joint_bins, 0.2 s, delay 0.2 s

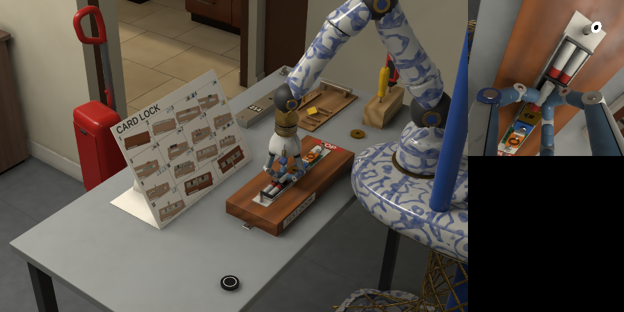R joints -25 26 18 122 -15 35 53, 350 246 72, 0 -1 -100, 100 1 0, 8, tips 0 -19 133, 7 6 133, -6 6 133. Torso joints 581. Base. Camera -456 1498 1151, 51 -65 -56, -79 -62 0

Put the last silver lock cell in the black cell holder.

127 129 127 128 127 127 129 0 128 128 128 128 128 128 128 128 128 128 128 128 128
